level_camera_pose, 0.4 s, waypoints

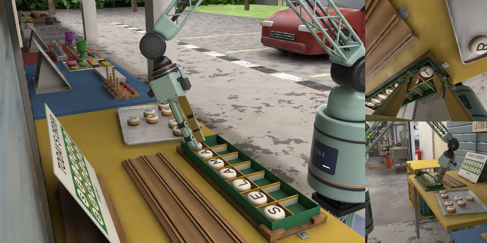R 38 480 1071, 40 91 -15, 34 0 94, 53. Camera 532, 0 36 93, 100 1 0
R509620518540591485534500594053

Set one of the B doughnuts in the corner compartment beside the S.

R508608522540591485535500594061
